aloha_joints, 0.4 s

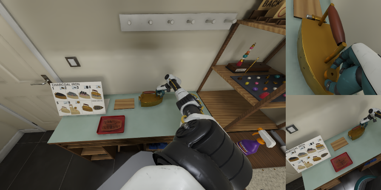R joints 25 50 47 78 -66 -59, 430 -596 91, -2 7 -100, 94 33 0, 12, tips 15 28 124, 15 65 125, 7 44 73, -10 41 65, -22 39 59. Torso joints 458. Base. Camera 52 -60 761, 53 -46 -72, -66 -75 0
[0.437, 0.875, 0.815, 1.358, -1.157, -1.023, 0.12, 0.015, 0.028, 0.124, 0.015, 0.065, 0.125, 0.007, 0.044, 0.073, -0.010, 0.041, 0.065, -0.022, 0.039, 0.059, 0.458, 0.000, 0.000, 0.000]

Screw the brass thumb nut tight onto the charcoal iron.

[0.330, 0.897, 0.943, 1.352, -1.062, -0.832, 0.00, 0.019, 0.055, 0.114, 0.020, 0.039, 0.114, 0.007, 0.044, 0.069, -0.010, 0.041, 0.061, -0.020, 0.040, 0.055, 0.458, 0.000, 0.000, 0.000]
